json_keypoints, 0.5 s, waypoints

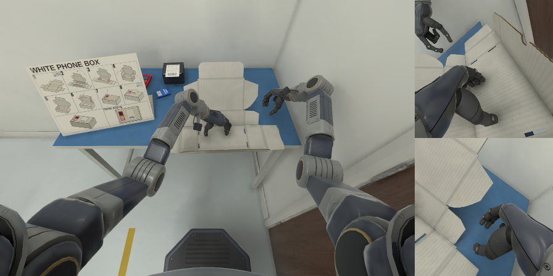R 671 -288 877, -3 23 -97, 96 26 3, 42, tips 15 18 125, 24 75 126, 6 75 125, -10 40 66, -21 40 60. L 571 -43 817, 1 0 -100, -12 99 -1, 78, tips 15 0 124, 21 -93 126, 4 -93 125, -13 -95 121, -28 -96 107. Base. Head 0 55. Camera 105 -1 1445, 57 0 -82, 0 -100 0
{"right": {"points": [675.0, -315.3, 993.7, 641.7, -295.9, 875.9, 701.2, -279.8, 877.9], "thumb": [15.2, 18.3, 124.5], "index": [23.6, 75.0, 125.5], "middle": [6.0, 74.9, 125.4], "ring": [-10.1, 40.1, 66.2], "little": [-21.5, 39.5, 60.0]}, "left": {"points": [569.2, -42.3, 936.6, 564.7, 6.1, 816.3, 576.3, -91.6, 816.9], "thumb": [14.8, 0.1, 124.4], "index": [20.9, -93.3, 125.7], "middle": [3.9, -93.3, 124.6], "ring": [-12.5, -95.1, 121.4], "little": [-28.0, -95.8, 106.7]}, "base": [0.0, 0.0, 0.000], "head": [-0.001, 0.959]}

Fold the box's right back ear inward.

{"right": {"points": [673.9, -301.0, 963.0, 637.8, -273.9, 847.6, 697.1, -256.5, 849.7], "thumb": [15.1, 18.2, 124.5], "index": [23.6, 75.1, 125.6], "middle": [6.0, 75.1, 125.4], "ring": [-10.2, 40.5, 66.5], "little": [-21.2, 39.6, 60.1]}, "left": {"points": [568.3, -41.0, 928.8, 562.9, 8.6, 809.0, 574.4, -89.5, 808.6], "thumb": [15.1, -0.2, 124.4], "index": [21.0, -93.4, 125.7], "middle": [3.9, -94.2, 124.9], "ring": [-12.6, -94.9, 121.5]}}
